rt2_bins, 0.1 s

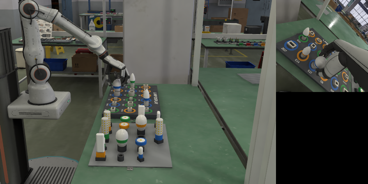R 489 172 105, -1 -2 -100, 98 19 -1, 59, tips 21 27 177, 34 106 178, 8 107 178, -14 58 94, -30 56 84. Base. Camera 678 -1632 662, -3 95 -32, 100 3 1

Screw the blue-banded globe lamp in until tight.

0 128 128 128 128 129 138 145 128 128 128 128 128 128 128 128 128 128 128 128 128 128 128 128 128 128
